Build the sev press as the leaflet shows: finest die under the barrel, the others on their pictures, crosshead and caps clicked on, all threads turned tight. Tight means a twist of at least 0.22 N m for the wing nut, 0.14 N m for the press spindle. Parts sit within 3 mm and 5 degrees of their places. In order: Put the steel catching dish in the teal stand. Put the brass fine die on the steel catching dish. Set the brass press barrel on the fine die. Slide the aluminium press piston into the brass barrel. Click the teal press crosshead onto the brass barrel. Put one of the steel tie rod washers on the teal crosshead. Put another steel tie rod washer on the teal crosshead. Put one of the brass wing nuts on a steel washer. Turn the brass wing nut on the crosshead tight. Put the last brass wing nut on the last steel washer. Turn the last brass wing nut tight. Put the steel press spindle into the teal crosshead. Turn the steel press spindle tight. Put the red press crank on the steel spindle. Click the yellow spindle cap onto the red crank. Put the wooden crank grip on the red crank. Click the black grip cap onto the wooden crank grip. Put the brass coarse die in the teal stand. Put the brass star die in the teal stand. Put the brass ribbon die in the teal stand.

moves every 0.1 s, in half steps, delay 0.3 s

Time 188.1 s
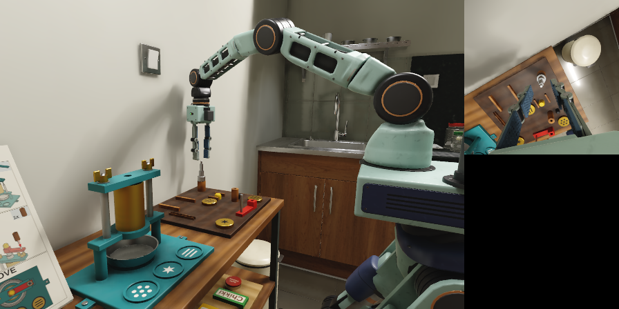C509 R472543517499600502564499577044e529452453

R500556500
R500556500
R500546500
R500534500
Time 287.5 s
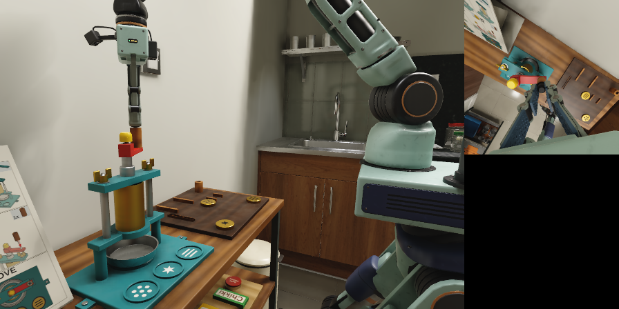C509 R446505409499600498465502594017e534428406

R500506500500500500510
R500504500
hold
hold
hold
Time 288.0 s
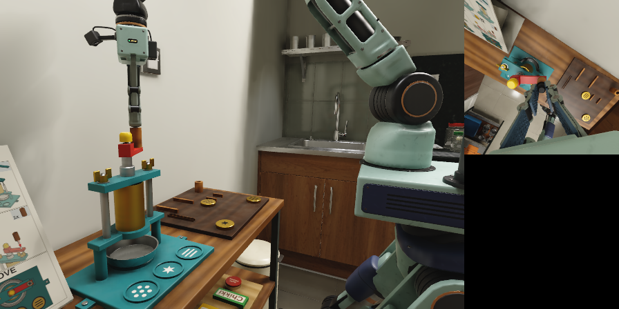C509 R446506409499600498465502594025e534428406

hold
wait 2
R500480500
R502462502
R513460514
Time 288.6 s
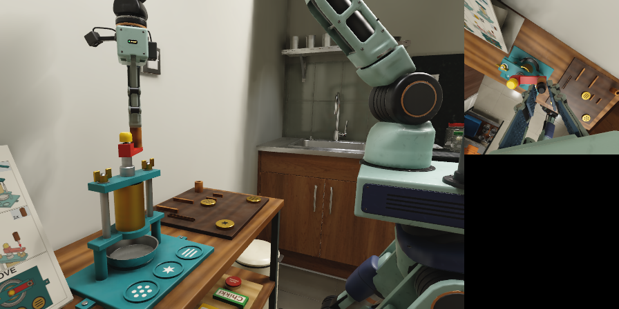C509 R446505409499600498465502594027e534428406

R528474527500500500540
R547498548
R562526561
R569544567
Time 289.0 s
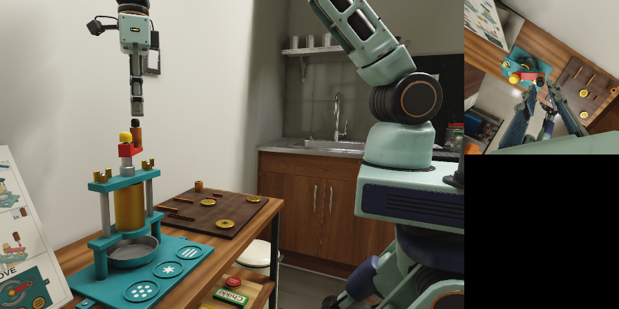C509 R449498412499600498465502594027e537425407

R569554567
R567560568502500498500
R567562568
R567562566502500500500
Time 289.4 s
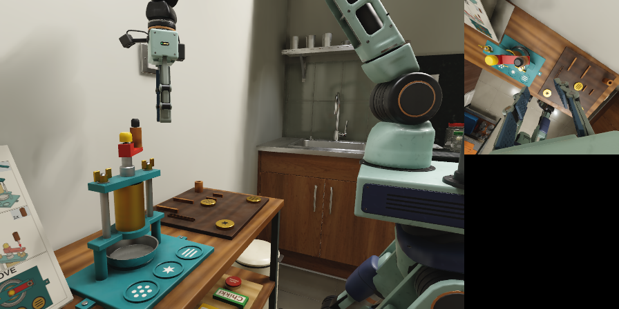C509 R463507426499600498465502594067e548418412

R566564564
R564562562
R564564564
R564562564502500500500
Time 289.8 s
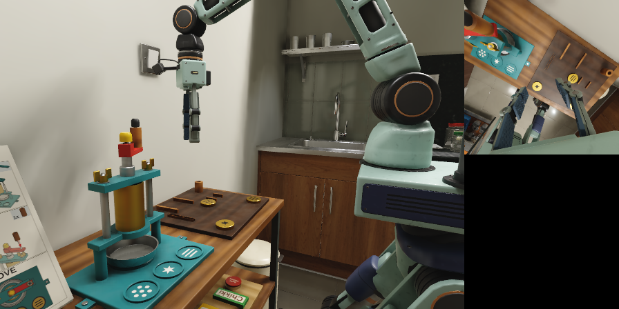C509 R477520441499600498465501594067e553415416

R566562564
R566562564e496506521
R564562564502498500500
R565562566
